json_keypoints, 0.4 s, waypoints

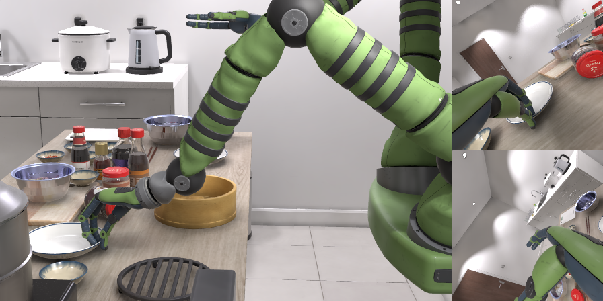R 584 -243 464, 90 43 9, 44 -89 -14, 118, tips 15 -28 141, 23 110 144, 6 110 144. L 765 115 24, 40 -7 -91, -90 16 -41, 5, tips 15 -33 146, 23 -52 143, 6 -54 144. Camera 443 1366 561, 5 -96 -26, -100 -5 0
{"right": {"points": [475.8, -294.7, 453.3, 553.2, -181.7, 473.5, 613.9, -304.2, 454.2], "thumb": [15.1, -27.7, 140.8], "index": [23.2, 110.2, 143.8], "middle": [6.2, 110.4, 143.8]}, "left": {"points": [717.2, 123.3, 134.2, 754.0, 116.8, 19.4, 776.3, 113.0, 29.5], "thumb": [14.8, -33.1, 146.0], "index": [22.6, -52.2, 143.4], "middle": [5.9, -53.7, 143.9]}}

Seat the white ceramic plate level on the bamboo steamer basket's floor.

{"right": {"points": [475.9, -294.7, 453.2, 553.3, -181.7, 473.5, 614.0, -304.2, 454.2]}, "left": {"points": [717.9, 123.1, 145.3, 756.6, 116.4, 31.5, 774.7, 113.3, 39.6], "thumb": [17.2, -61.1, 142.2], "index": [20.1, -35.9, 135.7], "middle": [5.9, -41.7, 139.0]}}
